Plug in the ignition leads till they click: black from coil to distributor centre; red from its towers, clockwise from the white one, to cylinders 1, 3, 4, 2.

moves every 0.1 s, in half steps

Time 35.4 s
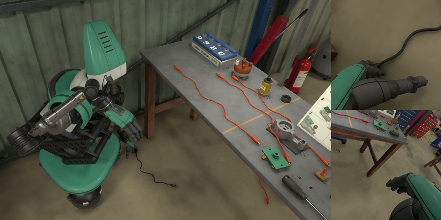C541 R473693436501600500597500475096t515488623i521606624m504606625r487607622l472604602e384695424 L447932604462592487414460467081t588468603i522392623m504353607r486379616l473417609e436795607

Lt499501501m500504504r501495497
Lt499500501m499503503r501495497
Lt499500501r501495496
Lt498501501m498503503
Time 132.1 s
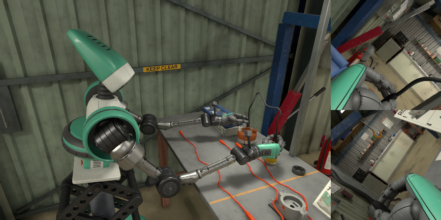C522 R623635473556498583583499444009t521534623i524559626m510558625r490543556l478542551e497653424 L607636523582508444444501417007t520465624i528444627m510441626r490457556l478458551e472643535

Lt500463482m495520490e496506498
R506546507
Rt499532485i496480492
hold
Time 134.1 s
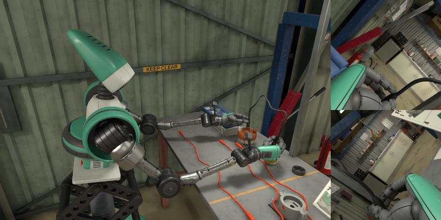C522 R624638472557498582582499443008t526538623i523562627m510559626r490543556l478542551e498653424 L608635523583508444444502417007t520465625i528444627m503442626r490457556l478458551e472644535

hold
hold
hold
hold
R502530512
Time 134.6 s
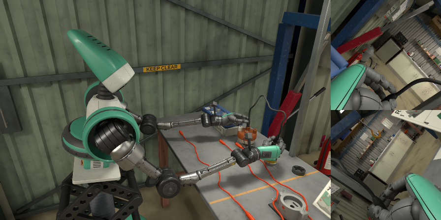C522 R624638472557498582582499443008t526538623i523562627m510559626r490543556l478542551e497653424 L608635523583508444444502417007t520465625i528444627m503442626r490457556l478458551e472643535

R501524513
R500520515
R498518514
R499518513
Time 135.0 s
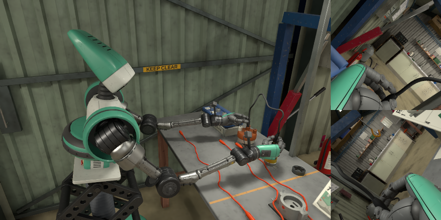C522 R623637473556499583583499444008t523538623i523562627m511561626r490543556l478542551e497654425 L608635523582508444444502417007t520465625i528444627m503442626r490457556l478458551e472644535

R502520512
hold
Rt500530484m494479489
hold
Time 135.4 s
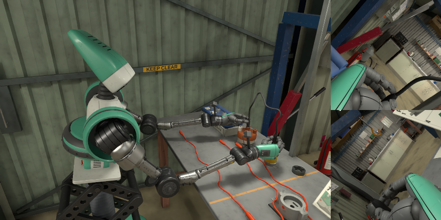C522 R623637474556500583583500444009t521537623i523561627m511561626r490543556l478542551e497654426 L608635523582508444444502417007t520465625i528444627m503442626r490457556l478458551e472644535

hold
Rt501531484i497479491
hold
R502514505t500517493i498489496m496489495
R502506505t499500500i499500500m500499500
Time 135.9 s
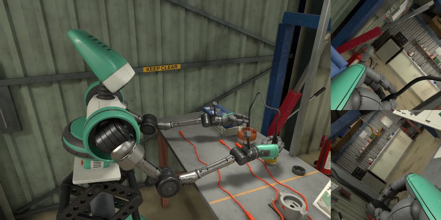C522 R623638474556500583583500444010t521536623i525561626m511561626r490543556l478542551e497654426 L608635523582508444444502417007t520465625i528444627m503442626r490457556l478458551e472644535

R504502506t500499500i499501500m500501500
Rt500499500i499501500m501501500
R506494501t500499499i499502499m500501499
R508478497498500499500t500498499i499502499m501502499
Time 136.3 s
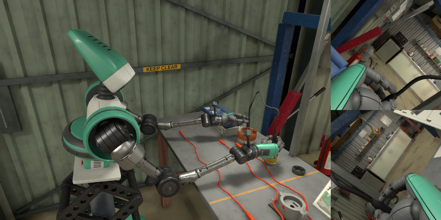C522 R623637475556501583583501444015t521534623i524563626m511563627r490543556l478542551e497654426 L608635523582508444444502417007t520465625i528444627m503442626r490457556l478458551e471644535

R509474495t498491501i500507500m500507499r500498503l500499503
R507488499t496490501i500507500m498507499r500497504
R506502501499500502500t496494501m498504499r500498506l501498506
Rt497498500i500501499m497501500l500499503
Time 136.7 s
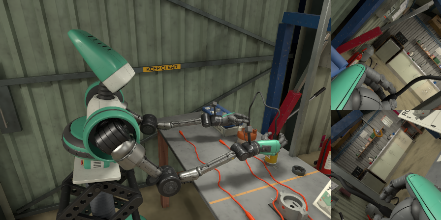C522 R623632474556502583583499444030t517525624i524570626m510570625r490540560l478540554e498653426 L608635523582508444444502417007t520465625i528444627m503442626r490457556l478458551e472644535

Rm497499500l500500503
Rt499500500r500500502l500500502
Rr500500502
Rr500500502
Rt499500500r500500502l501500501
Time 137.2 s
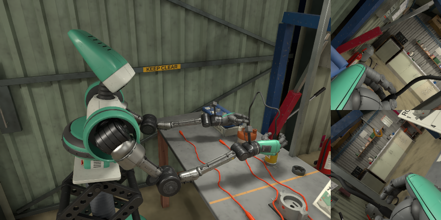C522 R623633474556502583583499444030t516525624i524570625m507569625r490540564l478540558e498653426 L608635523582508444444502417007t520465625i528444627m503442626r490457556l478458551e472644535

R508508501
R510512502
R510510502l500499501
hold
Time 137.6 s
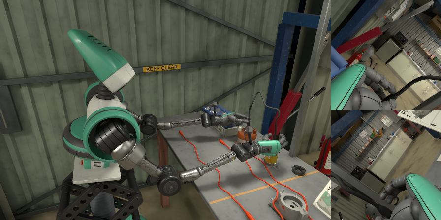C522 R624633474556502583583500444030t515525624i524570625m507569625r490540566l479540559e498653426 L608635523582508444444502417007t520465625i528444627m503442626r490457556l478458551e472644535

hold
hold
R505504504t500504500i500496500m500495500
R503502508
Ri500496500m500495500
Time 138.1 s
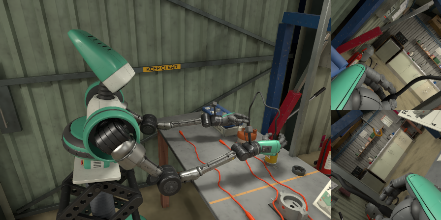C522 R624633475556502583583499444024t515527624i524567625m507566625r490540566l478539559e498653427 L608635523582508444444502417007t520465625i528444627m503442626r490457556l478458551e472644535

Rt500503500i500495500m500495500
Rt500503500m500495500
Rt500503500i500495500m500495500
Rt500503500i500495500m500495500
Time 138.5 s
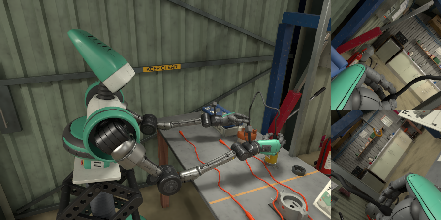C522 R624633475556502583583499444015t515531624i524561625m507560625r490540566l478539559e498653427 L608635523582508444444502417007t520465625i528444627m503442626r490457556l478458551e472644535

Rt500503500i500495500m499500500
Rt500499500i500495500
Ri500495500m500501499
Ri500495500
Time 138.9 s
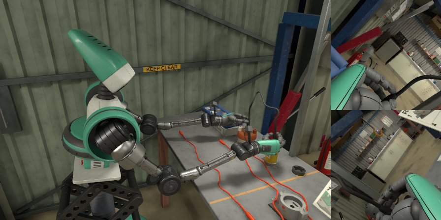C522 R624633475556502583583499444012t515531624i524555626m506560625r490540566l478539559e498653427 L608635523582508444444502417007t520465625i528444627m503442626r490457556l478458551e472644535

Rt500506499i499497499m500497499
Rt501517495i498493497m500492497r500500498l500501498
Rt501518495i498493497m499492497r500500497l501500497
Rt502520493i498490496m499491496r500500497l501501497
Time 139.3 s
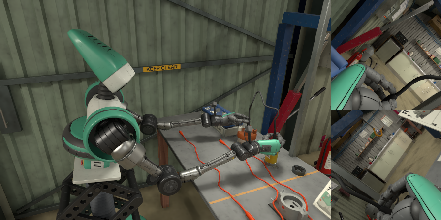C522 R624633475556502583583499444008t515533624i524554625m506559625r490540564l479539558e498653427 L608635523582508444444502417007t520465625i528444627m503442626r490457556l478458551e472644535

Rt502523491i497489495m499489495r500500497l501501498
Rt503526490i497487495m500488495r500500497l501500498
R506510501i497487494r500500497l500500498
R506516501t503527489i497486494m499487494r500500497l500500498
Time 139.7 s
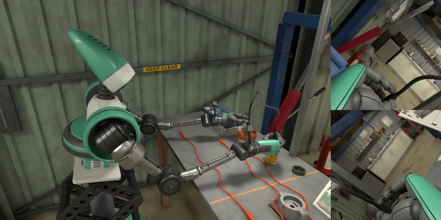C522 R624633475556502583583499444007t516534624i524554626m507558625r490540561l479540555e498653427 L608635523582508444444502417007t520465625i528444627m503442626r490457556l478458551e472644535

R506522501t503529487i496484493m499485493l500500498
R506528501t503533485i496483492m499484492r500501497l500501498
R508536501t504535483i497481491m498483491l500501498
R507544503i499480491
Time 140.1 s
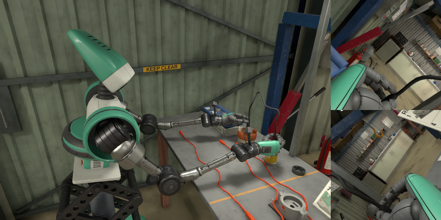C522 R624634475556500583583499444007t516535624i519555626m505558625r490541557l479541552e498652426 L608635523582508444444502417007t520465625i528444627m503442626r490457556l478458551e472643535

R507548503m500482491r499501499l500501499
R506552502m505483492
R506550502
R506546502497500507500t500535483m502483491r500502499
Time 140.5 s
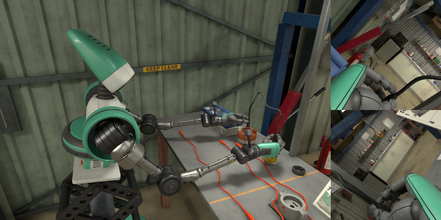C522 R624636475556499583583498444007t522535624i527556626m508558625r490542556l478542551e498652426 L608635523582508444444502417007t520465625i528444627m503442626r490457556l478458551e472643534

R506542502
hold
R506536502t499534484i493481492m495482491 L506532502t500464483i491521491
R506518502t497523491i494487495m496489495r500499502l500499501 L506512502t498476490i493513495m503512494r500501502l500501501
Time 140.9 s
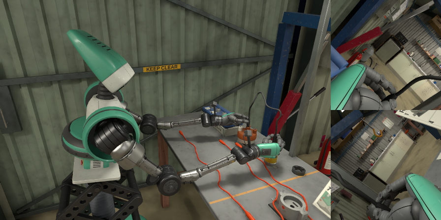C522 R624637475556500583583498444007t524535624i531555626m510558625r490543556l478542551e498652426 L608635523582508444444501417007t519465625i527444627m503442626r490457556l478458551e472643535

R506496502t492500499i495505499m496506499r500499503l501498503 L504494502t496500498i497496499m503494498r500501503l501502505
R505492504t491483501i496519500m497517500r500498508l501498507 L504490500t496518500i497481499m501486499r500502508l501502507
R501498498t493480500i499519499m499518500r500499505l500499504 L500490504t497520500i499480499m501481500r500502507l501501506
R485498478497498501500t495482500i498517500m500514501 L478488515502500501500t498518500i499484499
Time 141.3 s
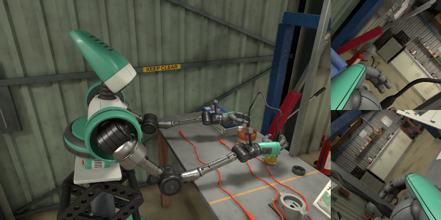C522 R625636475556502583583499444040t515519625i525573626m507574625r490541563l478540557e498653427 L608634524582510444444500417041t515481625i524425626m506426625r490459564l479461558e472643537

R469494456491496501500t499493499i498507499m500505500r500500502l500500502 L457480525506502502500t500506499i499494499m501494500r500500502l500500502e465512555
R461494444480492500500t500499500 L441474531514506508500t500501500m500499500r500500502e459500585
R460496441471488503500t501502500r500500502 L433470530523510517500t500499500e458482602
R455500437461484505500r500500502l501500501 L425470528532512522500e456468607
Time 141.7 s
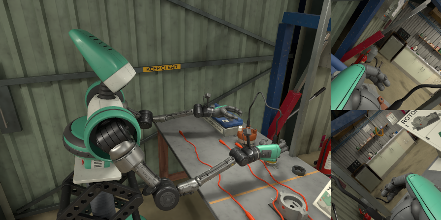C522 R617635463551517585586492450047t515516624i523577625m507577625r490541565l478539559e494655411 L595628530579524443441505420047t515484624i523422625m506423625r490460566l478461559e464644552

R451504431456482505500t500501500r500499501 L416472527535514524500e454458607
R447506425452480505500r500499501 L405474529538516527500i500501500e447448603
R445506422447478506500 L398478530541516531500e444442595
R441506420447478506500 L391484529543518532500e440438583
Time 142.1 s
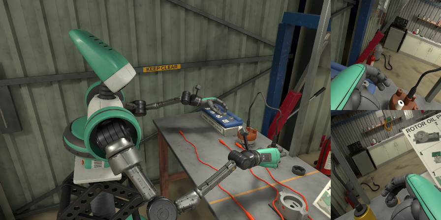C522 R605637446538548579592481467046t515516624i523578625m507577625r490540566l479539559e492647383 L574624536566554447431514429046t515484624i523423625m506423625r490460566l478461559e453634573

R441510420447478506500 L390494527544518530500e439440572
R443510421446478505500 L392498528544518530500
R443512421445478507500 L392508528543516532500
R443510419447478507500 L395514527543516532500
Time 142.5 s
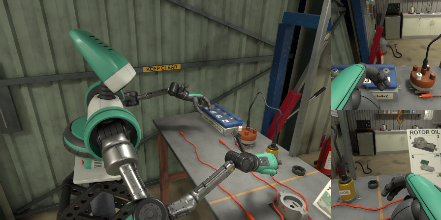C522 R592640428525577559597477490046t515516624i523578625m507577625r490540566l479539559e486630361 L551626542546581463420519443046t515484624i523423625m506423625r490460566l478461559e440622586

R443512419447478507500 L396524525543518532500
R444514423447478506500e463420454 L399534522543518532500
R445516426447478506500e463474475 L404544522543516532500
R447518427447480506500 L416554518542516529500
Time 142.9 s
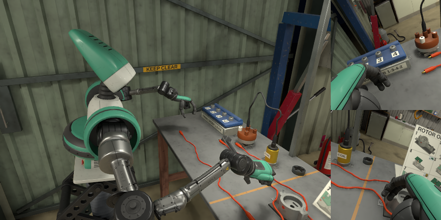C522 R579644411514595529597482513046t515516624i523578625m507577625r490540566l479539559e478615351 L529635548524596487411516458046t515484624i523423625m506423625r490460566l478461559e428615592

R450522428450480505500 L428560515538514527500
R456526435456482505500 L445564511535512526500
R465532446461486505500 L462564508530512522500
R475538461471490503500 L479560504520508515500
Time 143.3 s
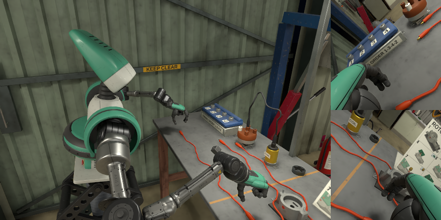C522 R570650398509600501595491529046t515516624i523578625m507577625r490540566l479539559e471620350 L518649551507599509405510469046t515484624i523423625m506423625r490460566l478461559e424614593

R486540477481494503500 L488552502511504509500
R494528489 L495532502
hold
R501502498
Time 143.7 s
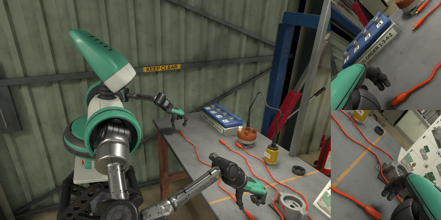C522 R569655396508600495595494531046t515516624i523578625m507577625r490540566l479539559e469621350 L517654551505599512405508471046t515484624i523423625m506423625r490460566l478461559e424616592

hold
R500504500t500503500i500498500m500497500 L503502499t500497500i500502500m500503500
R504524500t500505500i500496500m500495500 L511524500t500495500i500504500m500505500
R510546498 L518546503i500504500m500505500e509512495
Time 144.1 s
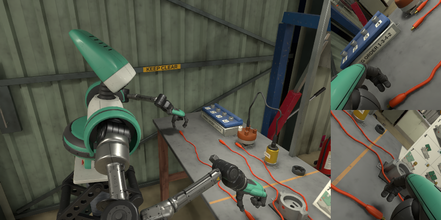C522 R570659396508600495595494531039t515520624i523575625m507573625r490540566l479539559e469621350 L518657551505599512405508471040t515481624i523426625m506426625r490460566l478461559e425617592

R510550498500502500500t500504500i500496500m500495500 L517552505t500496500i500504500m500505500
R507544499t500504500i500496500m500495500 L512546503t500496500i500504500m500505500
R502536501t500504500i500496500m500495500 L506540501i500504500m500505500
R500528500t500504500i500496500m500495500 L504530502503500499500t500496500i500504500m500505500
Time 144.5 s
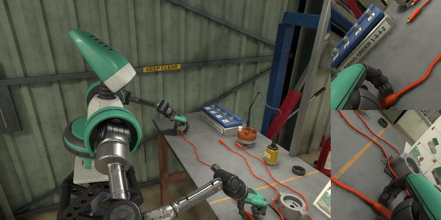C522 R571668395507600495595494530030t515524624i523570625m507568625r490540566l479539559e469622350 L521667552505599512405508471030t515477624i523431625m506432625r490460566l478461559e426620591

R500516500t500504500i500496500m500495500 L500516500t500496500i500504500m500505500
R500508500t500504500i500496500m500495500 L499508502500500500500i500504500m500505500
Rt500504500i500496500m500495500e499496497 Lt500496500i500504500m500505500
Rt500505500i500496500m500495500 Lt500496500i500504500m500505500
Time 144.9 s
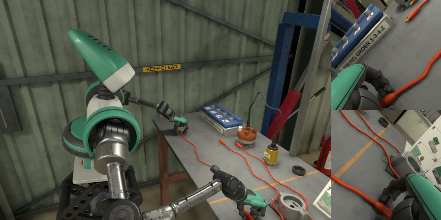C522 R570668395508600495595494530022t515526625i523565625m507561625r490540566l479539559e469621350 L520667552505599512405508471022t515475624i523436625m506439625r490460566l478461559e426621590

Rt500505500i500496500m500495500 Lt500495500i500504500m500505500
Rt500506500i500496500m500495500 Lt500494500i500504500m500505500
Rt500506500i500496501m500495500 Li500504500m500505500
Rt500502500i500496501m499500500 Lt501493500i500505500m500505500
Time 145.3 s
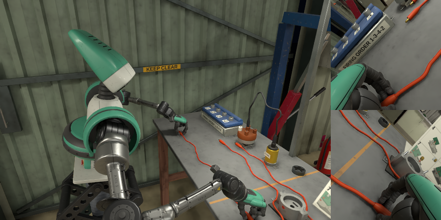C522 R571668395508600495595494530015t515529625i523560626m507557626r490540566l479539559e470621350 L520667552505599512405508471015t514472625i523441625m506444626r490460566l478461559e426621590

Ri500495500 Lt501498499i500505500m500500499
Ri500493499m500500499 Lt501498499i500505500
Rt501508498i500496499m500497499 Li500505500
Rt502518495i499493497m500493497r500500498l500500499 Lt501487497i499503498m500505498r500500499
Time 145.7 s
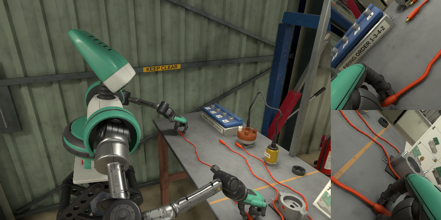C522 R571668395508600495595494530013t515529625i524557626m506557625r490540566l479539559e470621350 L520667552505599512405508471013t514473624i524445626m506444625r490460566l478461559e426621590

Rt503526491i498490496m499490495r500500497l500500497 Lt502478494i498507496m499510496r500500497l501500497
Rt503528490i497488495m499489495r500500497 Lt503472491i498510495m499512495
R502506501502502501500m499489495r500500497l501500497 L501506503498500499500r500500497
R503498499514502504500r500500497 L500498504486500496500r500500497l501499498
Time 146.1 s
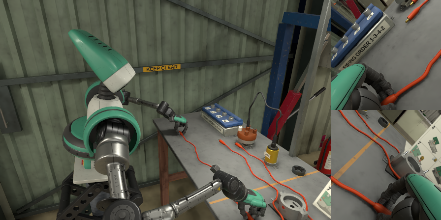C522 R571668396507600497595494530010t514531625i523557626m505556625r490540562l479539556e470621350 L520667552505599510405508471010t514470624i524445625m506445625r490460563l479461556e425620591

R504488495527500509500r500500497l501501498 L500488504473500493500l501499498
R502478494538500512500r500500497l500500498 L500476504462500488500i497511495m499512494r500500497l500500498
R499470497545500513500 L499470502454500485500l500500498
R497464501548500514500r500501497l500500498 L499464497451500483500r500499497l500500498
